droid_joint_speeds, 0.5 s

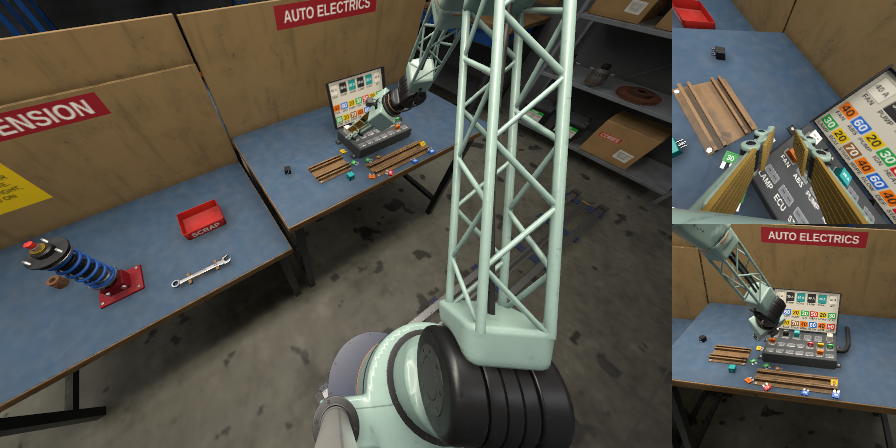R joints 9 49 97 79 36 24, 990 39 966, 45 51 -74, 89 -30 33, 38. Torso joints 166. Base. Camera 51 203 1585, 57 -5 -82, -9 -100 0

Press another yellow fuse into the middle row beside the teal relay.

[-0.18, 0.01, -0.28, -1.29, -0.07, 0.86, 0.78, 0.000, 0.000, 0.000, 0.000]
